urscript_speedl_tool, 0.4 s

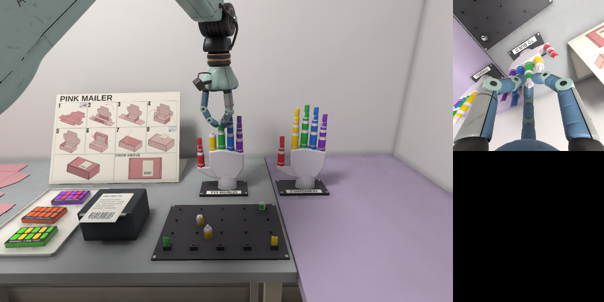R -19 192 716, 1 100 2, -47 -1 88, 10, tips 0 -12 145, 13 7 145, -11 6 145. Base. Camera 400, -1 36 93, 100 3 0

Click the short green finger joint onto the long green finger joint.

speedl(in_tool([0.000, -0.001, -0.006, 0.00, 0.00, 0.00]), a=5)
rq_move(255)
set_thumb([0.000, 0.000, -0.003])
set_index([0.000, 0.000, 0.000])
set_middle([0.000, -0.003, -0.002])
set_base([0.000, 0.000, 0.000])
